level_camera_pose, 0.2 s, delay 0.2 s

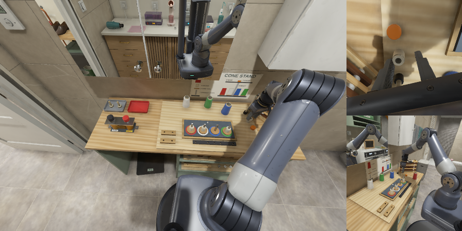R 482 640 466, -1 100 0, -96 -1 -29, 40. Base. Camera 718, 0 80 60, 100 0 0
R620660366499600500404499471040 B500500500

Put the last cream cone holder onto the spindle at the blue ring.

R624661370500600500404500471040
